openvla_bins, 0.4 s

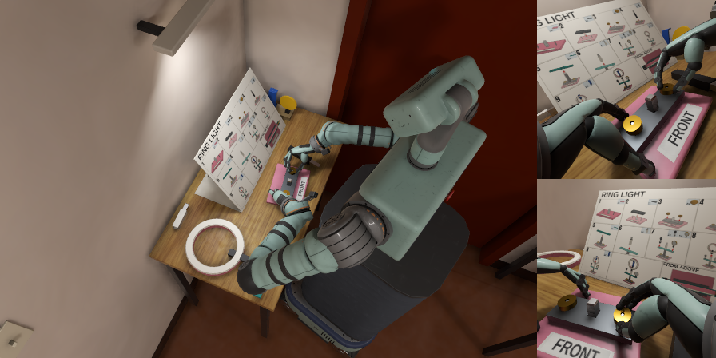R 92 -33 1533, -25 89 38, -92 -34 18, 16, tips 6 26 103, 21 50 105, 5 60 104. L 61 71 1498, 22 13 97, 82 51 -25, 75, tips 15 3 105, 20 -83 106, 8 -85 104. Base. Camera 1364, 1 -49 -87

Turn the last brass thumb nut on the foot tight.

129 127 128 128 139 148 3 129 129 127 128 128 128 128 127 127 128 129 128 128 128 128 222 128 126 128 128 129 128 129 129 127 128 128 128
